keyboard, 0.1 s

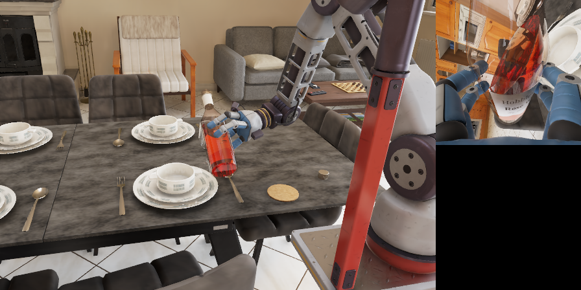R 0 409 925, -84 19 -51, -8 89 46, 57, tips 18 -37 145, 18 36 146, -18 39 146, -18 -40 146. Base. Camera 1346, 1 42 91, 100 -3 0

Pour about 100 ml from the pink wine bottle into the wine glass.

> d4 f3 s2 k1 x14
